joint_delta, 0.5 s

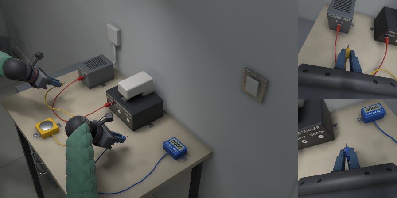R joints 84 13 -97 100 -146 67 81, 810 228 62, 70 27 -66, 36 -93 0, 13. L joints 107 97 -117 136 -146 66 77, 596 566 109, 68 31 -66, 42 -91 1, 13. Torso joints 584. Camera 689 -754 1082, 18 75 -64, 97 -23 1

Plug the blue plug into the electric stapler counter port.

R495395505430507510499487 L500499499501499501501487 T501
